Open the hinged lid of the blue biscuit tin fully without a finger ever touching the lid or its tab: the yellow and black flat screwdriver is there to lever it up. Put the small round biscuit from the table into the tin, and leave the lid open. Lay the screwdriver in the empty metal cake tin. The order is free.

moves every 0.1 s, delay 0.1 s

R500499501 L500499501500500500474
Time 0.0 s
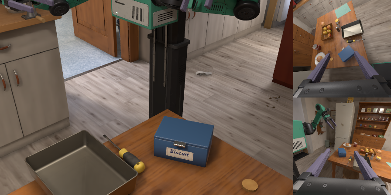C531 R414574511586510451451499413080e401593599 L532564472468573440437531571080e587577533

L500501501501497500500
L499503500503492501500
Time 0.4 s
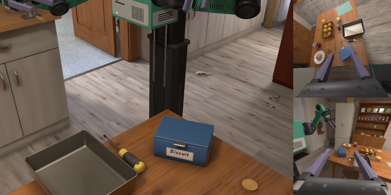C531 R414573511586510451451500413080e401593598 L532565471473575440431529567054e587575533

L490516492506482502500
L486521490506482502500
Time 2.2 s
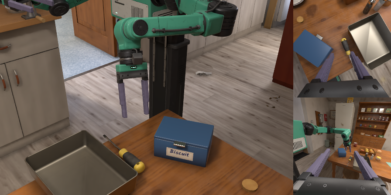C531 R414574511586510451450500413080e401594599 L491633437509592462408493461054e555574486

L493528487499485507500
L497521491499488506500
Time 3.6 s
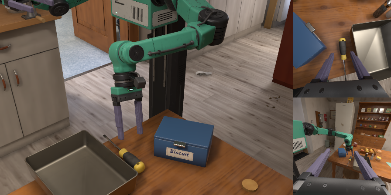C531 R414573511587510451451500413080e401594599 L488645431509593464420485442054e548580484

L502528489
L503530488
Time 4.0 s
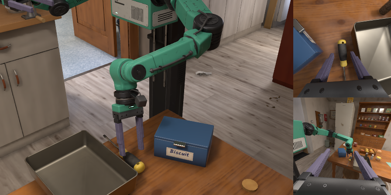C531 R414574511586510451451500413080e401594599 L489657426509593464420485441054e545584483

L501512496
L502509497
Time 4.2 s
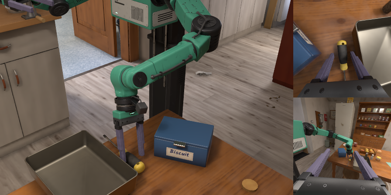C531 R414573511586510451451500413080e401594599 L489661425509593464420485441054e544585483

L501505499
hold
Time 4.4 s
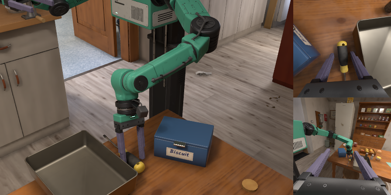C531 R414573511586510451451500413080e401594599 L490663424509593464420485441054e543586483

hold
hold
L501498501499499500460
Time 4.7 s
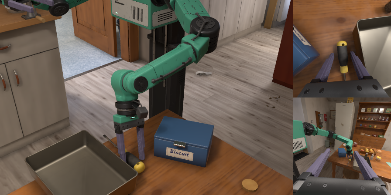C531 R414573511586510451451500413080e401594599 L489663424509593464420485442054e543586483

L501499501500499500460
L500499501500500500460
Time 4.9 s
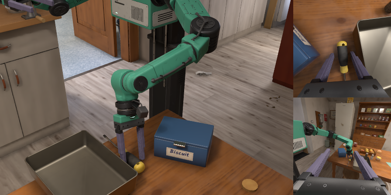C531 R414573511586510451451500413080e401594599 L490663424509593464421484441054e543586483

L500499501500501500460
L500499501500500500490
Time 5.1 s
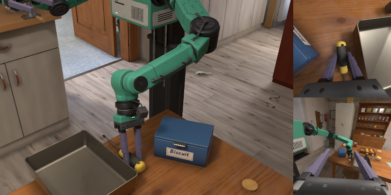C531 R414573511586510451451500413080e401594599 L489663424509593464421485441034e543586483

L500499501500500500490
L500499501500500500490
hold
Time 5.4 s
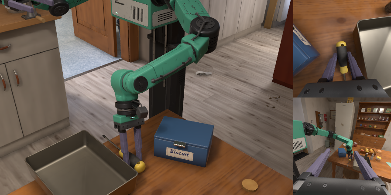C531 R414573511587510451451500413080e401594599 L489663424509593464421485441034e543586483

hold
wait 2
L502485499499501500500
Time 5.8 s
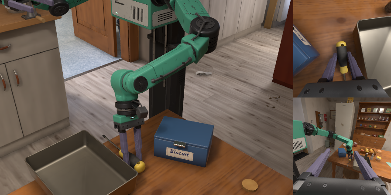C531 R414573511587510451451500413080e401594599 L489663424509593464421485441034e543587483

L503471495499503499500
L506459489499506497500
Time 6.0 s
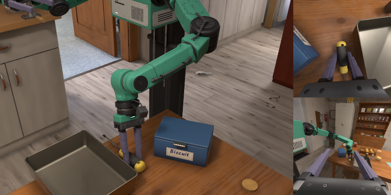C531 R414574511587510451451500413080e401594599 L490661424509593463420485442034e544586483

L510455483499508495500
L514457474498511495500
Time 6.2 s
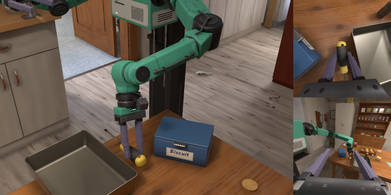C531 R414573511587510451451500413080e401594599 L491653421509592462417486445034e545583483

L517463467498512494500
L520469462497512494500
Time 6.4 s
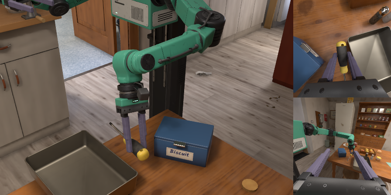C531 R414573511587510451451500413080e401594599 L494643416510592461413489452034e546581483

L522474459496513494500
L524479457495513494500
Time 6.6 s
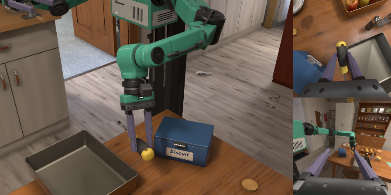C531 R414573511586510451451500413080e401594599 L498637408510591459409492460034e545579482

L525484456495513493500
L525490456494514493500
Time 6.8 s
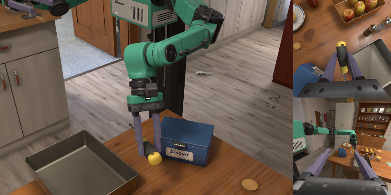C531 R414573511586510451451500413080e401594599 L503632398510589456405495470034e543578481

L525496458494515494500
L524506467493516494500
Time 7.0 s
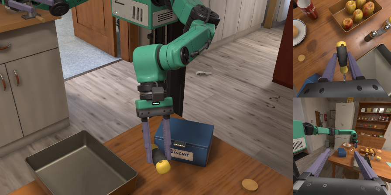C531 R414573511586510451450500413080e401594599 L508630388509587452402499480034e539578480

L521513477492516494500
L515517490493513495500
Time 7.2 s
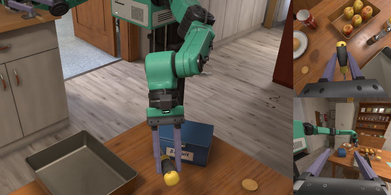C531 R414574511586510451450500413080e401594599 L513632381507585448400503491034e536578480

L509516500495509496500
L504510503497505498500
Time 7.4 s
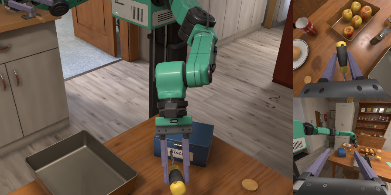C531 R414574511586510451451500413080e401594599 L517636377505582443400507501034e537580480

hold
L499499502500501500500
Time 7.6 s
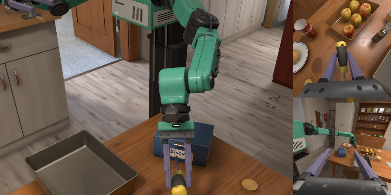C531 R414573511586510451451500413080e401594599 L518638378504581441401509505034e540581481

hold
hold
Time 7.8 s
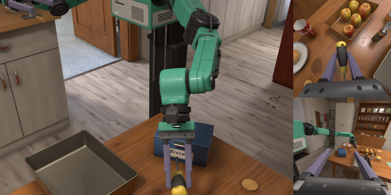C531 R414573511586510451451500413080e401594599 L518638378503581441401509506034e540581481

hold
hold
L500498503
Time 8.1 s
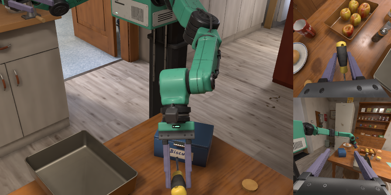C531 R414573511587510451451500413080e401594599 L518639378503581441401509506034e540581481

hold
hold
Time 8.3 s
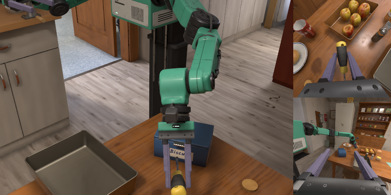C531 R414573511587510451451500413080e401594599 L517638378503581441401509506034e540581481

hold
L504498512
L508497522
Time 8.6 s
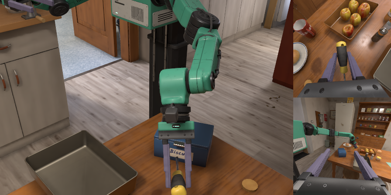C531 R414573511587510451451500413080e401594599 L518639378503581441401509506034e540581481

L508494523
L506490517500500500500
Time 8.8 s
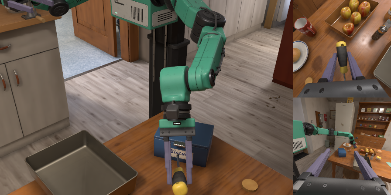C531 R414574511587510451451500413080e401594599 L519638382504580440401509506034e547580483

L502482509
L500476504500500500500
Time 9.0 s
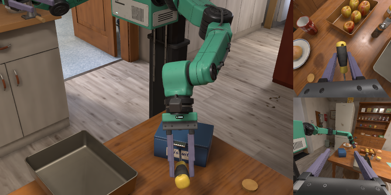C531 R414573511587510451451499413080e401594599 L520637385504580440401509506034e552578485

L500471503
L501468505
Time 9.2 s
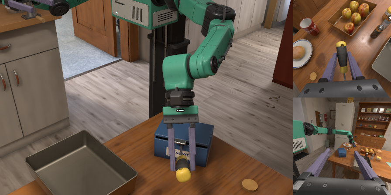C531 R414574511587510451451500413080e401594599 L520632386504580440401509506034e553577485

L503468508
L504469511
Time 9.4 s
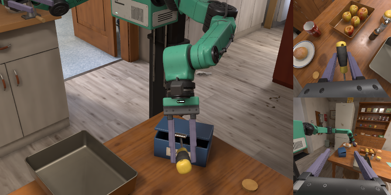C531 R414574511587510451451500413080e401594599 L521626387504580440401509506034e554575486

L505469517
L507468523
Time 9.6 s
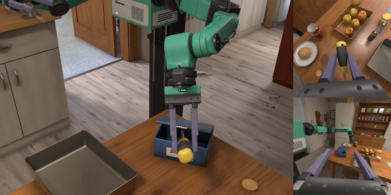C531 R414573511587510451451500413080e401594599 L521619388504580440401509506034e557573487

L510470529
L511473534
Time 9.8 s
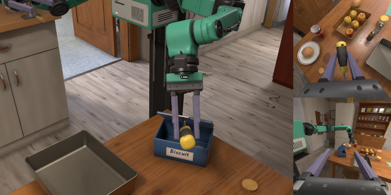C531 R414574511587510451451500413080e401594599 L523613393504579439401509506034e561570490

L511479536e523486521
L511485536e521488522
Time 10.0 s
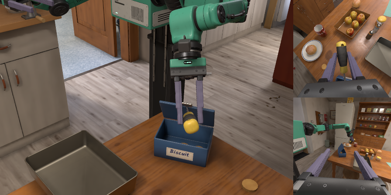C531 R414573511587510451451500413080e401594599 L525607399504579439401509506034e566566494

L510491532
L509496527
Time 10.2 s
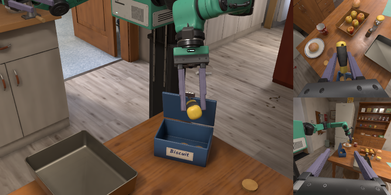C531 R414573511587510451451500413080e401593599 L527604407503579439401509506034e571563499

L507499523
L506499519
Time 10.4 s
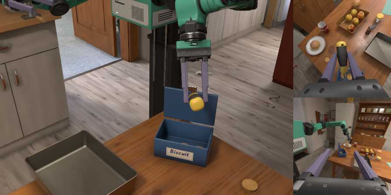C531 R414573511587510451451500413080e401593599 L529603412504579439401509506034e574561503

L503499512
L501499505
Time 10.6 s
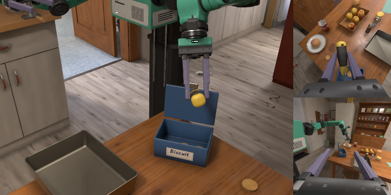C531 R414574511587510451451500413080e401593599 L530603416504580440401509506034e576559507

L500499502501500500500
hold
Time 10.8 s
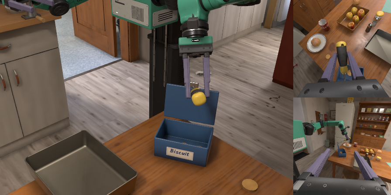C531 R414573511587510451451500413080e401593599 L531603417504580440401509506034e577559507

L499498500
L494497489501499501500
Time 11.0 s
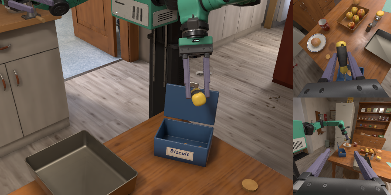C531 R414574511587510451451500413080e401593599 L531603417504580440401509506034e577559507

L487497476501497501500
L477500465502494503500
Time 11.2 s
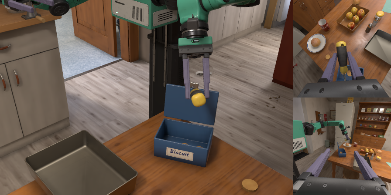C531 R414573511586510451451499413080e401593599 L530603415503580441400508505034e575560505

L467502461502490505500
L459505467503487507500
